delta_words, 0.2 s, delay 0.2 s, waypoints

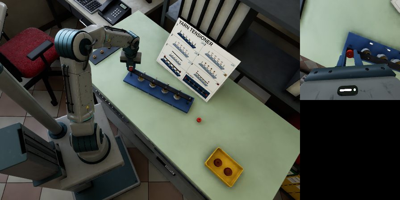R -40 947 687, 0 100 0, 100 0 -6, 22. Base. Camera 1040, 7 89 45, 100 -7 0

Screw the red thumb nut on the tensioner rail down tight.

R right 1 near 1 ccw 1 open 20 B500500500
